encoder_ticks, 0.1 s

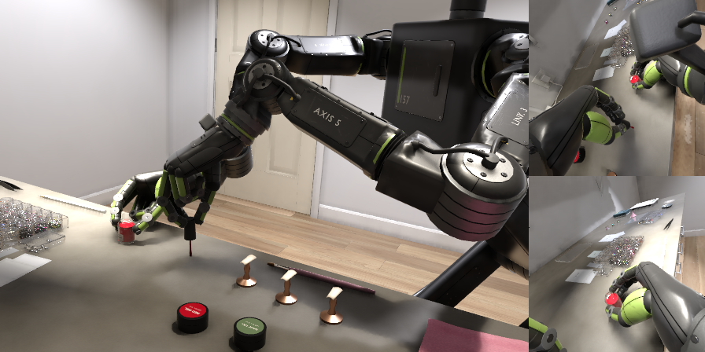R joints 91 1 -130 73 -164 48 5, 655 75 27, 50 66 -56, 82 -58 4, 20, tips 16 28 124, 24 63 126, 6 62 125, -10 40 58, -21 40 53. L joints 58 34 -53 100 38 -85 45, 565 154 66, 0 1 -100, -100 7 0, 7, tips 15 -37 125, 24 -58 125, 6 -61 125, -10 -40 59, -21 -40 54. Torso joints 296. Camera 654 796 314, -28 -92 -27, -96 28 6
3079,2062,573,2882,178,2599,2103,20,16,28,124,24,63,126,6,62,125,-10,40,58,-21,40,53,2706,2434,1444,3183,2478,1085,2560,7,15,-37,125,24,-58,125,6,-61,125,-10,-40,59,-21,-40,54,296

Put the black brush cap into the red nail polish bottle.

3076,2060,572,2878,180,2598,2101,5,16,43,120,22,54,123,6,55,123,-10,41,57,-21,41,52,2708,2434,1446,3184,2480,1082,2559,0,16,-49,120,23,-52,123,6,-54,122,-10,-41,57,-21,-41,53,296
